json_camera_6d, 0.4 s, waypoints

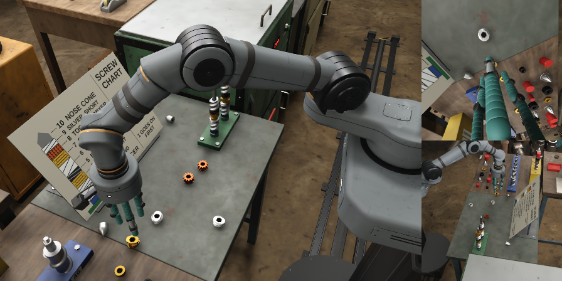R -195 196 871, 3 71 71, 99 7 -11, 47. Base. Camera 841, -1 -71 -70
{"arm": {"position": [-0.195, 0.196, 0.871], "rotation": [0.124, -0.703, 0.701, 0.992, 0.069, -0.106], "gripper": 0.047}, "base": [0.000, 0.000, 0.000]}

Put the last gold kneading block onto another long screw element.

{"arm": {"position": [-0.202, 0.235, 0.892], "rotation": [0.143, -0.699, 0.701, 0.990, 0.094, -0.107], "gripper": 0.047}, "base": [0.000, 0.000, 0.000]}
